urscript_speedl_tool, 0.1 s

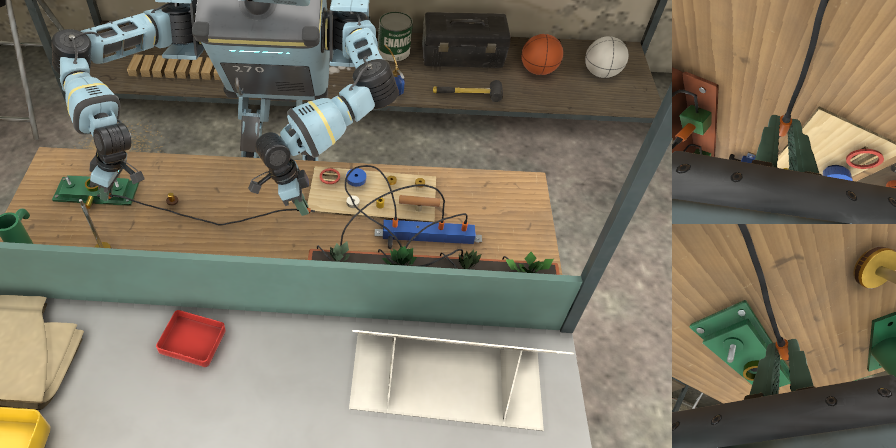R -618 1318 1207, -33 95 1, -22 -7 -97, 12. L -93 1329 1163, 32 95 -5, -7 8 99, 12. Base. Camera 1398, 0 77 64, 100 1 0

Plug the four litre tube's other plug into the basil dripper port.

speedl(in_tool([0.022, -0.041, -0.152, -0.01, 0.53, 0.46]), a=5) # right
rq_move(255) # right
speedl(in_tool([-0.040, 0.015, -0.121, 0.02, 0.51, -0.41]), a=5) # left
rq_move(255) # left
set_base([0.000, 0.000, 0.00])
